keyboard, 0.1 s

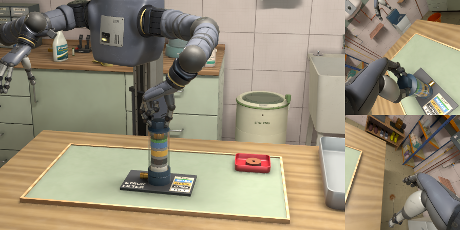R -510 452 1605, 0 100 0, -58 0 -81, 96, tips 15 -12 123, 21 106 124, 4 106 125, -13 107 122, -28 104 102. L -39 486 1350, -1 100 0, 93 0 -37, 29, tips 15 -24 124, 25 -69 125, 5 -68 126, -10 -43 56, -22 -42 51. Base. Camera 693, 0 33 95, 100 0 0

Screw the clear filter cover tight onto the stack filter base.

L> x15
